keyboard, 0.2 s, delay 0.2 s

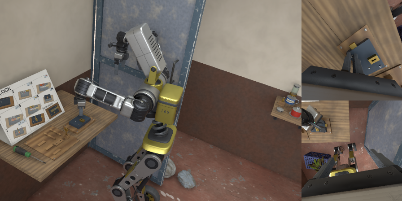R -74 853 1693, 0 100 0, 28 0 96, 110. L -286 1137 1565, 0 100 0, 22 0 -98, 8. Base. Camera 2005, 8 53 85, 99 -14 0

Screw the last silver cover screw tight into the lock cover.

L> e25 x8
